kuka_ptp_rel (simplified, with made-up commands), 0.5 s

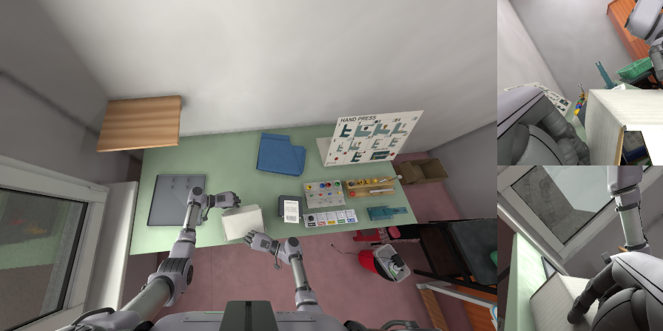R joints -26 -5 80 85 -65 -134, 176 5 55, 32 55 -77, 14 78 62, 5, tips 15 32 124, 22 60 126, 5 44 74, -11 40 66, -27 37 59. L joints 2 1 67 73 -80 -99, 336 57 81, -5 -55 -84, -18 83 -53, 0, tips 21 -44 80, 20 -47 124, 5 -43 74, -11 -40 66, -27 -38 59. Torso joints 658. Base. Head 0 69. Camera 216 0 985, 36 0 -93, 0 -100 0

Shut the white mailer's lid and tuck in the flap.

R: PTP_REL {A1 0.06, A2 0.05, A3 -0.10, A4 0.07, A5 0.00, A6 -0.04}
R: GRIP(7.4)
R: SET_index({index_x 0.1, index_y 0.9, index_z 0.2})
L: PTP_REL {A1 -0.61, A2 -0.19, A3 1.23, A4 -0.62, A5 -0.70, A6 1.22}
L: SET_index({index_x 0.1, index_y -3.5, index_z 1.6})
